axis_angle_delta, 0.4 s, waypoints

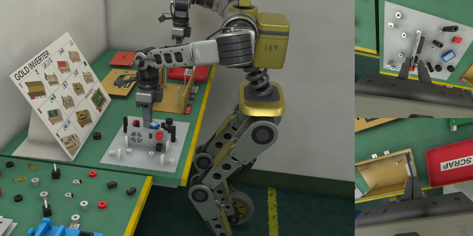R 285 -141 148, 4 -1 -100, -5 -100 1, 1. L 315 381 99, 0 0 -100, -4 -100 0, 22. Base. Camera 104 1457 710, 10 -87 -48, -99 -13 3

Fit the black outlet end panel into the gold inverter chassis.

right position: 0.1 -0.2 -1.0; rotation: 0.58 -0.58 0.58 0.9; gripper: 0.0
left position: 0.0 0.0 0.0; rotation: -0.94 -0.32 0.14 0.6
base: 0.0 0.0 0.0
